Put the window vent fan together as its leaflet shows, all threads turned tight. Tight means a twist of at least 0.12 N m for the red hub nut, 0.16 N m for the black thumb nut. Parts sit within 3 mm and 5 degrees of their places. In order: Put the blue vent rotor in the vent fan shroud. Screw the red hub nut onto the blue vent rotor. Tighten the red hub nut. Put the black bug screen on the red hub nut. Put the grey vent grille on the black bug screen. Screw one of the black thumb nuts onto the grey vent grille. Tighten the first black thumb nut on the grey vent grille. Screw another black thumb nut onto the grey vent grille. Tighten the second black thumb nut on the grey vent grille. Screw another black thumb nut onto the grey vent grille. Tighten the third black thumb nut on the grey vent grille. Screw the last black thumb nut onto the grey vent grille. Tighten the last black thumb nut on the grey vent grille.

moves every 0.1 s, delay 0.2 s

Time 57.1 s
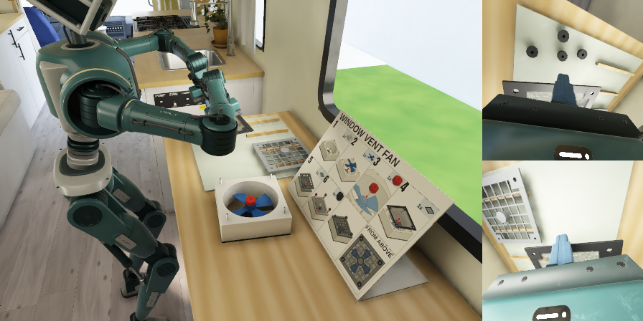C533 R492641501522597505409523465000e487594424 L472642551520597511591477536000e420585607

B500486494
B500491496
hold
B500500500
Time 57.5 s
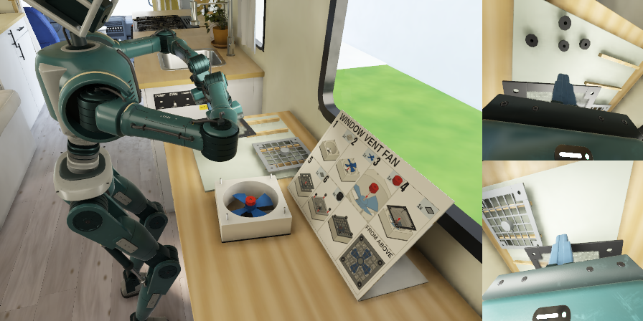C533 R494641495522597505409523466000e488594418 L475642544520597510591477534000e424585603

B500499500
hold
B500497499
B500497498
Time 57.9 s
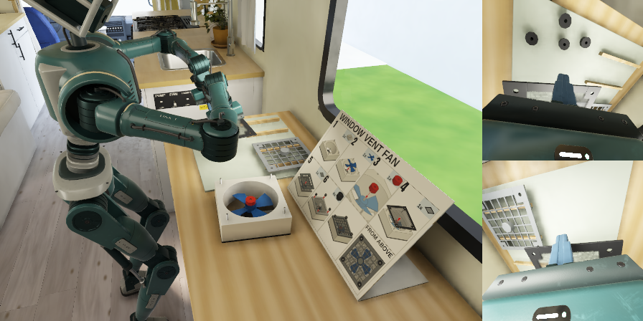C533 R494641495522597505409523466000e488594417 L475642544520597510591477534000e424585602

B500496498
B500495498
B500494498
B500494498
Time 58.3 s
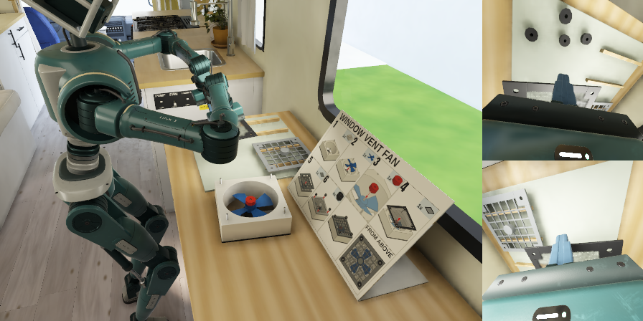C533 R495641493522597505408523467000e488594416 L476642542520597510591477534000e425585600

B500494498
B500494497
B500493497
B500492497
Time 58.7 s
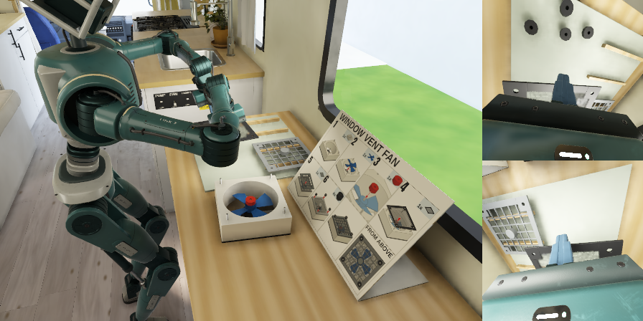C533 R495641489522597505408523467000e489594413 L477642539520597510592477533000e427585598

B500492497
B500492496
B500491496
B500490496
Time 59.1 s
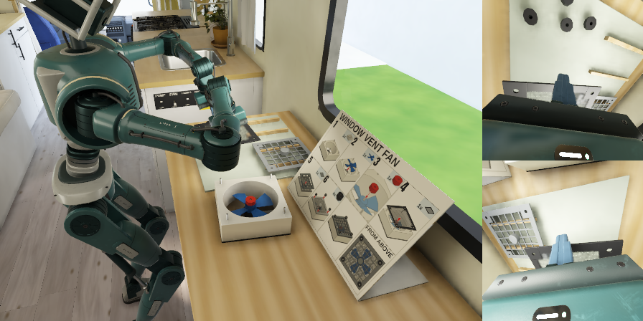C533 R497641485522597504408523468000e489594409 L479642535521597510592477532000e429585594

B500490496
B500490496
B500490496
B500490496
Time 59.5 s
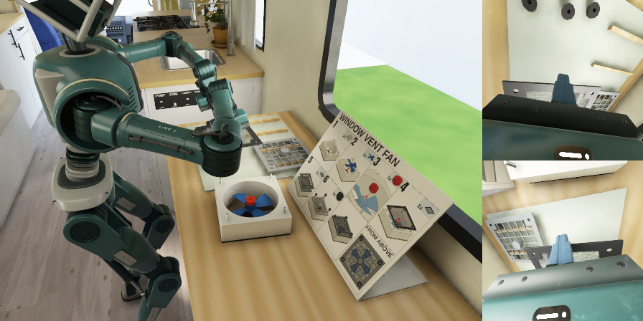C533 R498641480523597504408523469000e490594403 L481642531521597510592477531000e432585590

B500490496
B500489495
B500489495
B500489496
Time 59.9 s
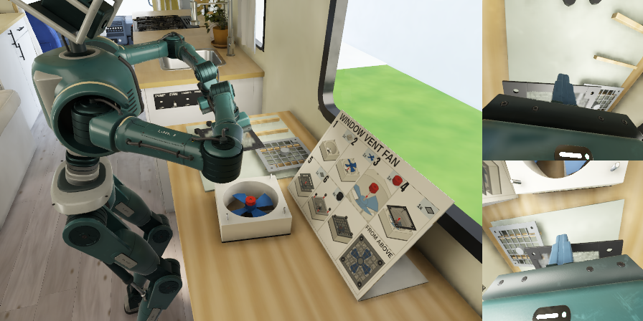C533 R500641474523597504407523471000e490594398 L483642525521597509593477530000e435585585

B500489496
B500489495
B500489495
B500489496
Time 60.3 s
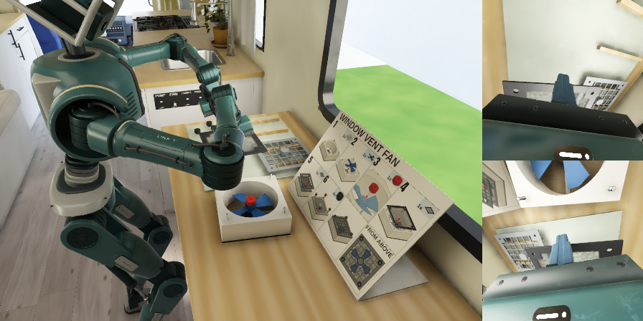C533 R501641469523597504407523472000e491594392 L485642519521597509593477529000e438585580

B500489496
B500489496
B501490495
B501490495
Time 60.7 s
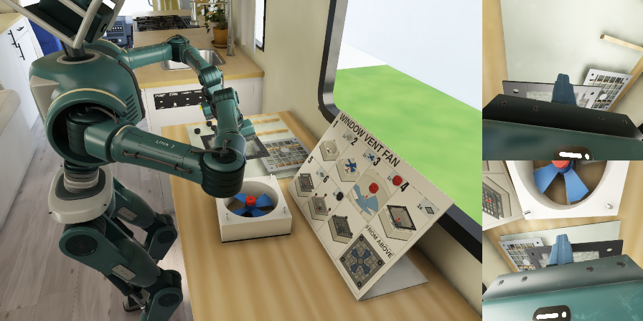C533 R503641462523597503406523473000e491594386 L488642513521597509593477527000e441585575

B500490496
B500490496
B500490496
B500491496
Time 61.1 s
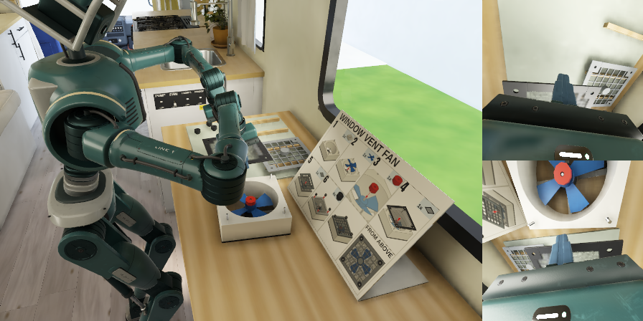C533 R504641456523597503406523474000e492594380 L490642507521597508594477526000e444585570

B500491497
B500492497
B500492497
B500493497
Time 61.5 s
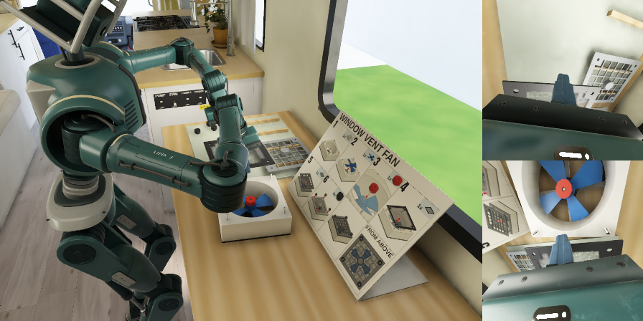C533 R505641451523597503406523475000e492594375 L492642502521597508594477525000e446585565

B500493497
B500493497
B500494497
B500495498
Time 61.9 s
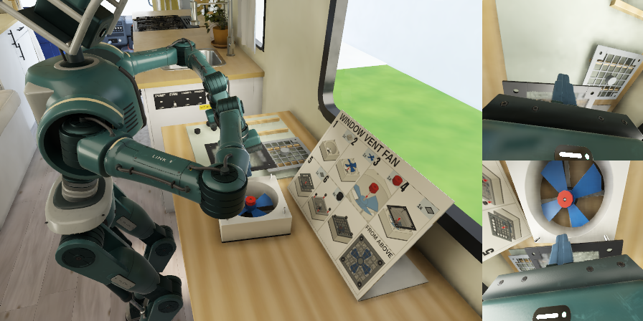C533 R506641448523597503406523476000e492594371 L493642499521597508594477524000e448585562

B500495498
B500496499
B500496499
B500497499
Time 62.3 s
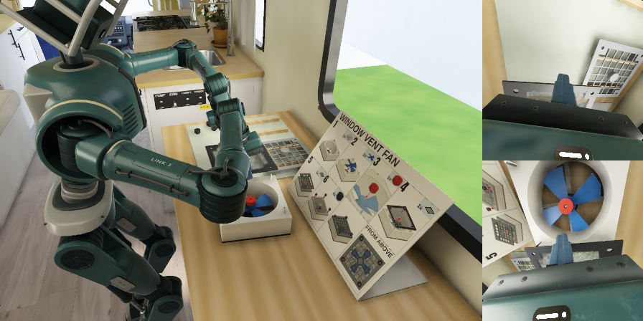C533 R507641444523597502405523477000e492594368 L494642496521597508594477524000e449585559

B500498499
B500498499
hold
hold
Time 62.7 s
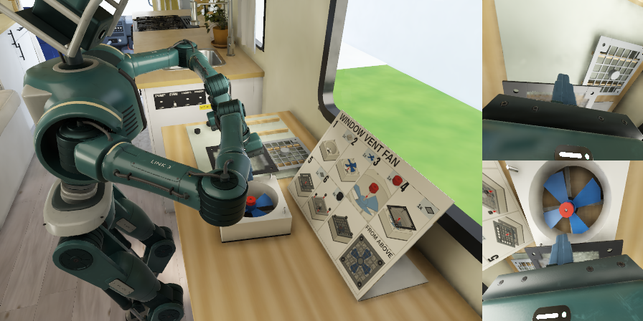C533 R507641443523597502405523477000e492594367 L494642494521597508595477523000e450585557

B500497498
B500490496
B500483493
B500476490
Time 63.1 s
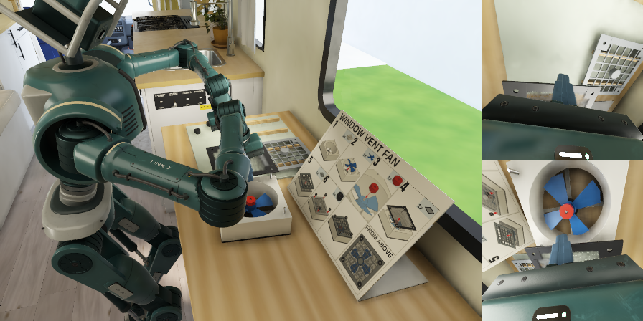C533 R507641442523597502405523478000e492594366 L495642493521597508595477523000e451585556

B500471488
B500468487
B500467487
B500468487
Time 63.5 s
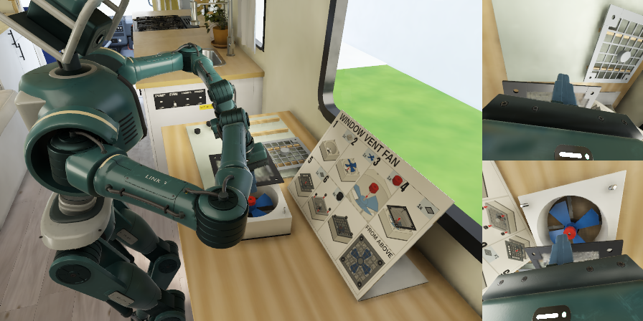C533 R509641430523597501405523480000e492594354 L498642482522597507595477521000e456585546

B500471488
L501498493497501499500 B500476490
B500481492
B500488495
